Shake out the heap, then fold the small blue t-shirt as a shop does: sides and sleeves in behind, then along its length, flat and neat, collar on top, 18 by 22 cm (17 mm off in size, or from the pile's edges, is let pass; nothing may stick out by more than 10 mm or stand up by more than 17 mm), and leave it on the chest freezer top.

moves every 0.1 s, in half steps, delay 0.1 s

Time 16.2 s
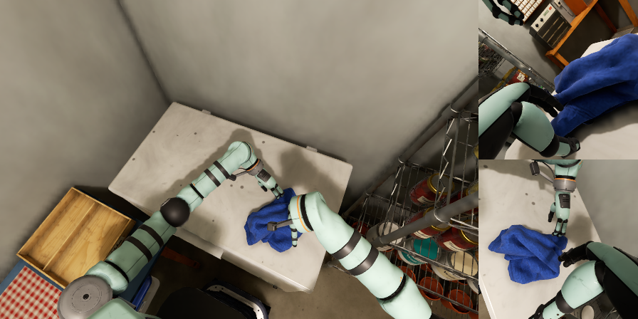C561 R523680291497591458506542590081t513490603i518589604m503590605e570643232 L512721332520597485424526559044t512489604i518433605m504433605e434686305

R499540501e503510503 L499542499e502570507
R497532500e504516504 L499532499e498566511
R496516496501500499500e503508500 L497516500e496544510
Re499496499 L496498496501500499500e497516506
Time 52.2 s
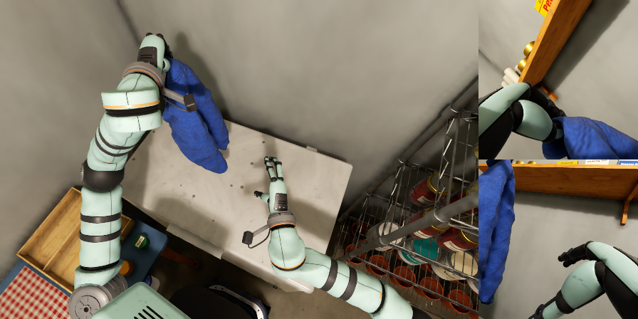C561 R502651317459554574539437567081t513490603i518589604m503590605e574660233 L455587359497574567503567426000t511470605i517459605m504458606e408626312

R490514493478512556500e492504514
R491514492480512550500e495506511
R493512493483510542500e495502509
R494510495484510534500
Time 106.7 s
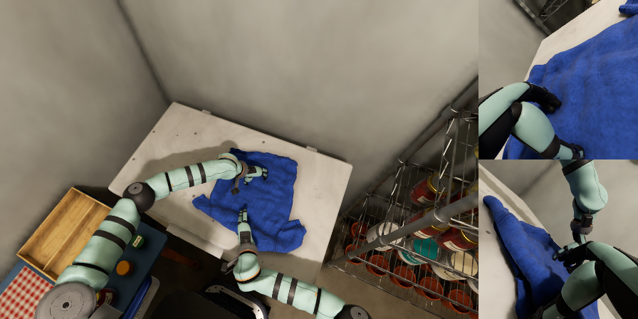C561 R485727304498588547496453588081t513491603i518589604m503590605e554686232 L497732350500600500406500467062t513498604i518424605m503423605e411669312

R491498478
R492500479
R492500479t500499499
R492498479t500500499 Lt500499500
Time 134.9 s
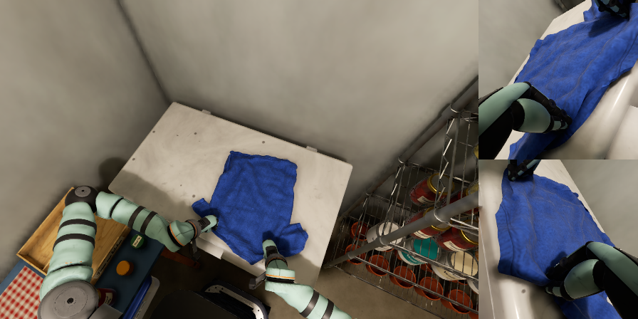C561 R506731282500600500489500599000t512533605i522540605m503542606e566687211 L457731304502600502429503430000t512460604i519461605m504461605e371666310

R499462499 L499462499
R500464497i494488495m501491496 L499464499m500506497
R500472497 L500472497
R500478500i495487494 L500480497
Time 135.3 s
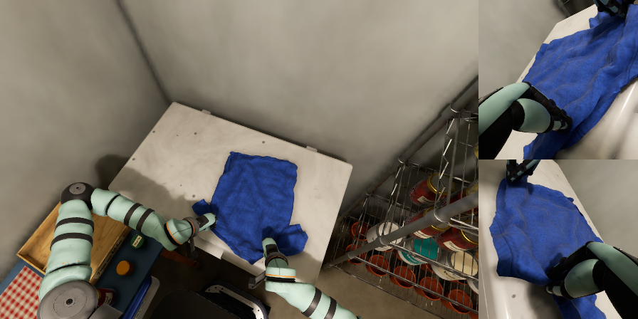C561 R506724282500600500489500599000t512533605i521541605m502542606e567684213 L457723304502600502429503430000t512460604i519461605m504461605e371662310

Rt505523491i497485493 L500488500t501503500i498498501m501497501
R500494497
hold
Rm503490495 Lt501498499i499503499m500499500
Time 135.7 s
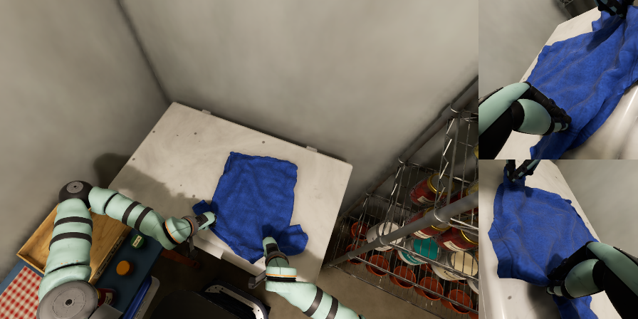C561 R506721282500600500489500599000t510533605i519542606m501542606e568682213 L457721304502600502429503430000t512462604i518457606m503460605e370660311

R499498499 Lt501498500
L500496497t501499499i500502499
Lt501500500
Lt501500499
Lt501498499
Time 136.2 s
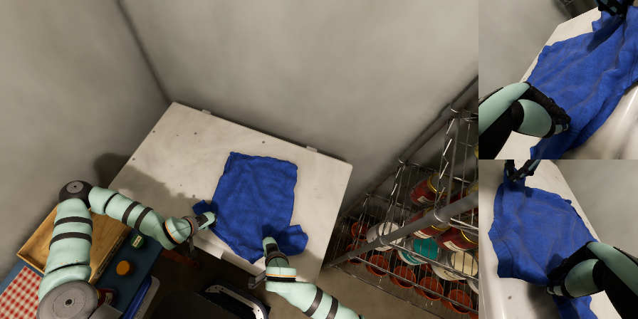C561 R506721282500600500489500599000t510533605i519542606m501542606e567682213 L457721304502600502429503430000t512462604i518457605m503459605e371660311

Lm499499500
Lt500498499
Le485538486
Le477574472
Lt501499499i500502499e476586464
L500498497501500499500i500502500m500499501e482590458
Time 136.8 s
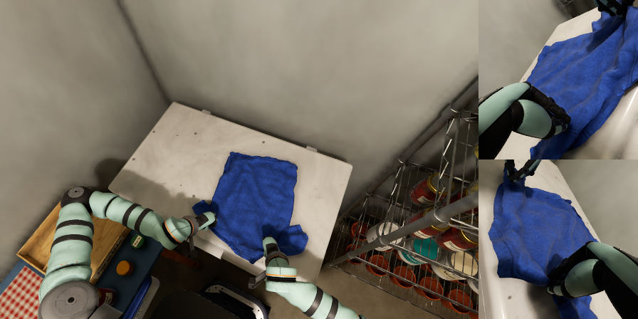C561 R506721282500600500489500599000t510533605i519542606m501542606e567682213 L457721304502600502428503430000t511461603i518457605m502459604e368668308

L500498497t500500499e489592451
Le497594445
Le507596438
Le515596429
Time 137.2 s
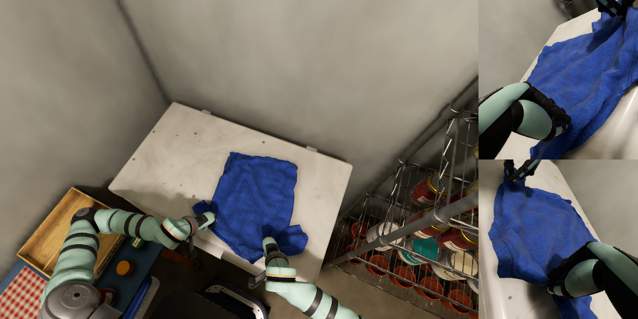C561 R506721282500600500489500599000t510533605i519542606m501542606e567682213 L457721304503600502428503430000t511462603i519458606m503459605e366688297

Li500501500e527592421
Le537588414
Le550582409
Le562572405
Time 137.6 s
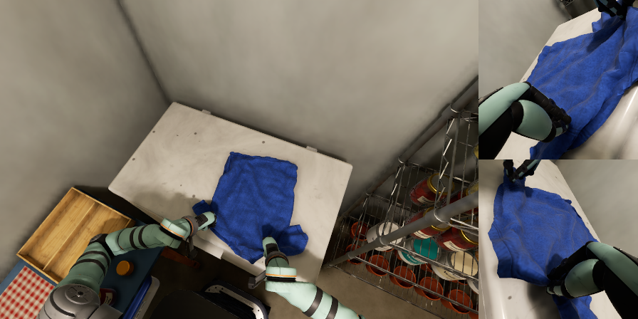C561 R506721282500600500489500599000t510533605i519542606m501542606e567682213 L457721304503600502428503430000t511463603i519458605m502459605e372708280

Le572562403
L501496499i501500500e576546407
R500488500503502500500 L497494497503500500500t500505501i502494502m500494501e548524441
R499478504506506500500 L494492495504502496500t500519502i502482503m499482502e508508477
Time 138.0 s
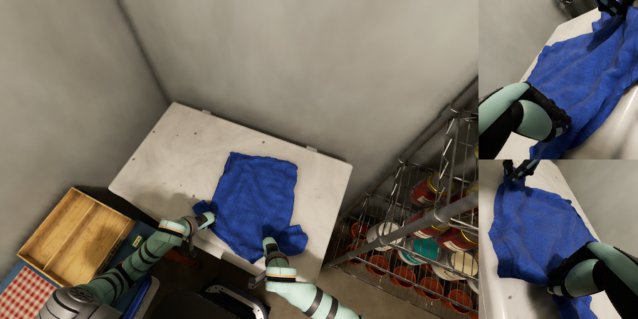C561 R506721282500600500489500599000t510533605i519542606m501542606e567682213 L457721304503600502429503430000t511463603i519458605m502458605e387721260

R499466510507510501500 L489490495505504494500t500529501i500474501m499475501e484502493
R498454514508510500500 L484486496507504493500t500525500i500480499m501480499
R498450514510512498500 L486484495507504493500t501514500i499484498m501487499
R498452514510512501500 L486484492507506493500i498492498m501494499
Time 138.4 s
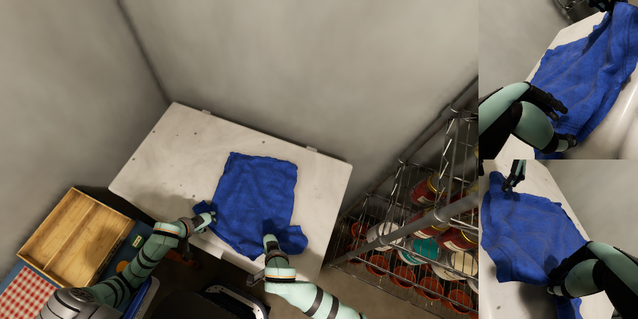C561 R506714284500600505495495600000t510533605i519542606m501542606e568681216 L455719303506600505427508432038t511487604i520437607m502436606e385722256

R499452516510512501500 L487486493507506493500
R498454517510512498500 L489488495507504493500
R495454517510512498500 L489488498507504493500
R495454517508512500500 L489488498505504494500t501499500
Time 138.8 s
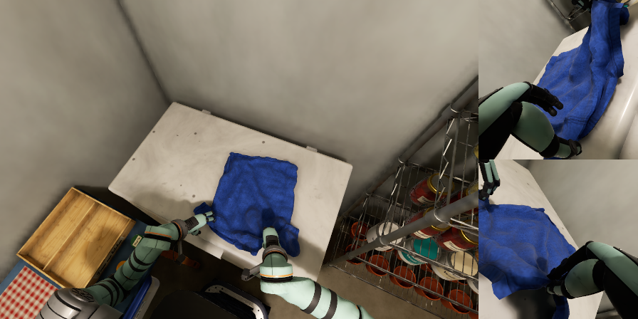C561 R506704288500599512504488599000t510533605i519542606m501542606e567678221 L452717302512599510425516435050t512493604i518429606m503430606e380722254

R493456519507512498500 L490488499503504494500i500501500
R492456520507510498500 L491490497503506494500
R491454522507510498500 L491490497504504496500
R491456522510510498500 L493488499505504494500e497502486
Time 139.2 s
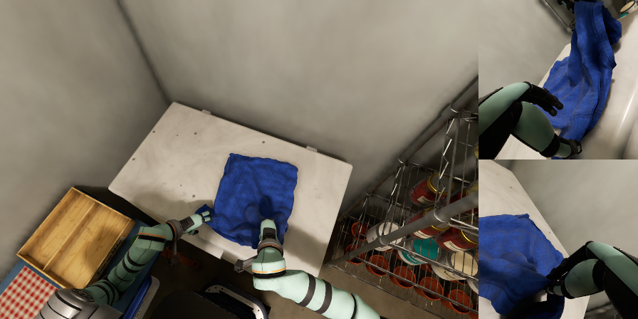C561 R504695293502598518513482598000t510533605i519542606m501542606e564674228 L450715302517598513424521439050t513492604i518430606m503430606e375721253

R489458520510510498500 L499482501507504493500e583526430
R489458520507510498500 L497488500504504496500e674530373
R492464517506508500500 L494500495501504499500e654508395
R495474511504506498500t505524490 L497502494501502499500e567498456
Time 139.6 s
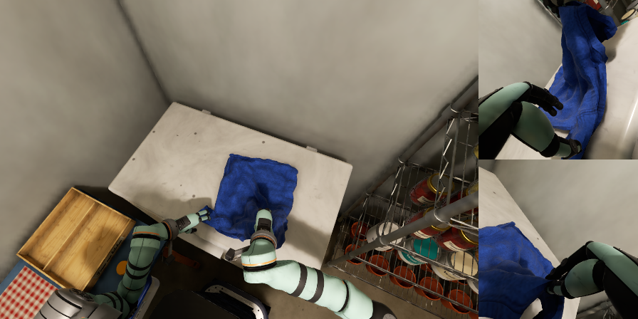C561 R502686299505597523520476595000t510533605i519542605m501542606e561670236 L449712303522596516423527442049t513492604i518430606m503430606e393725238

R496484507 Le515500492
hold
R494496500501500501500
hold
